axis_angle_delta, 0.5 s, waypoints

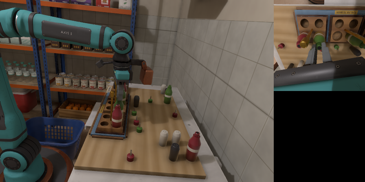R 536 1 158, 0 0 -100, -26 97 0, 15. Camera 603 -657 472, 0 92 -39, 99 4 9

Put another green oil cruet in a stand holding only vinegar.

position: 0.0 -0.1 -1.1; gripper: 0.8
